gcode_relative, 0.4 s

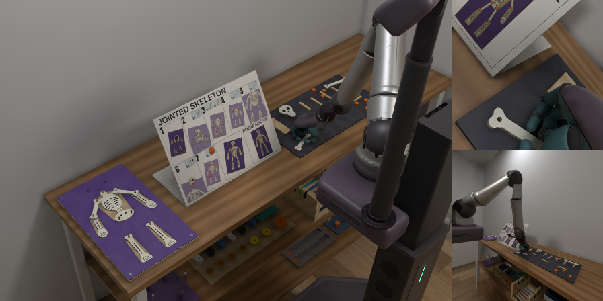R 452 -133 3, 0 0 -100, 94 35 0, 3, tips 18 34 107, 18 60 108, 6 44 74, -10 41 66, -21 39 60. Base. Camera -564 1105 1364, 57 -49 -66, -65 -76 0

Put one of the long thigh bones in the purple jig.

G91 G1 X0.0 Y0.0 Z0.0 A0.0 B0.0 C0.0 S0.0
M100 (thumb) 0.0 1.7 -1.7
M100 (index) 1.2 -3.6 -1.3
M100 (middle) 0.0 0.0 -2.1
M100 (little) 0.2 0.5 -1.6
